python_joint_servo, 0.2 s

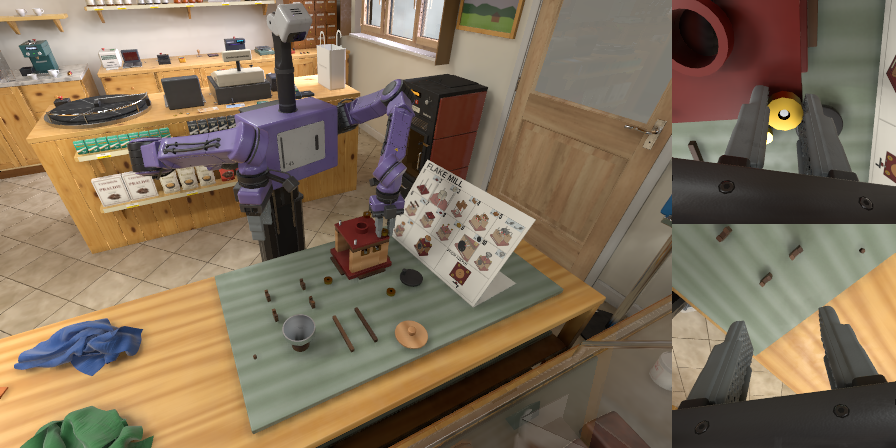R joints 135 64 65 95 63 131 -63, 480 -360 326, 0 0 -100, 71 -71 0, 54. L joints 121 7 52 79 -28 -80 47, 535 16 162, 0 0 -100, 49 87 0, 26. Torso joints 790. Base. Camera 1103 -638 816, -63 51 -59, 63 77 -1
right.servo_j([2.357, 1.117, 1.127, 1.663, 1.095, 2.283, -1.099])
right.gripper.move(0.054)
left.servo_j([2.114, 0.116, 0.902, 1.384, -0.481, -1.396, 0.823])
left.gripper.move(0.026)
torso.move(0.790)
base.move(0.000, 0.000, 0.000)

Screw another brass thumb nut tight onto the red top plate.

right.servo_j([2.355, 1.117, 1.127, 1.662, 1.095, 2.281, -1.099])
left.servo_j([2.010, 0.184, 1.045, 1.386, -0.610, -1.496, 0.254])
left.gripper.move(0.000)
